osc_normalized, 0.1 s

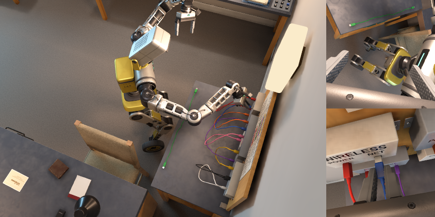R 648 -324 225, 50 -32 -81, -53 -85 1, 14. L 337 130 464, -20 -53 -82, -84 -34 43, 110. Base. Camera 133 -1011 1823, 0 43 -90, 98 -15 -8

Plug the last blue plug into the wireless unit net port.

[0.029, -0.014, 0.005, 0.000, 0.000, 0.000, 1.00, 0.000, 0.000, 0.000, 0.000, 0.000, 0.000, -1.00, 0.000, 0.000, 0.000]
